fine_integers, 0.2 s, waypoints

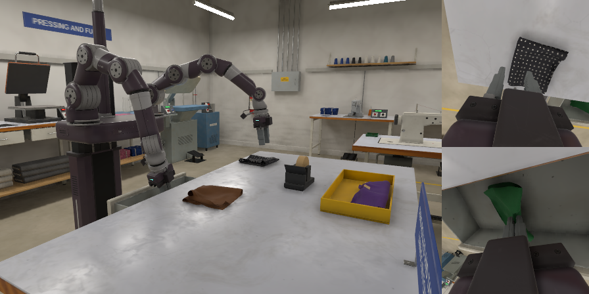R 393 -93 793, 0 33 -94, 0 -94 -33, 6. L 575 393 949, 13 4 -99, 0 -100 -4, 44. Base. Camera 1147 -939 1195, -51 84 -19, 85 52 0
39347,-9328,79333,-28077,44,58,605,57511,39277,94864,-30976,5,-2035,4379,0,0,0

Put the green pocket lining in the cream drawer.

39762,-15513,76389,-29495,1329,201,534,57544,39299,94829,-31007,104,-1948,4379,39,53,-9
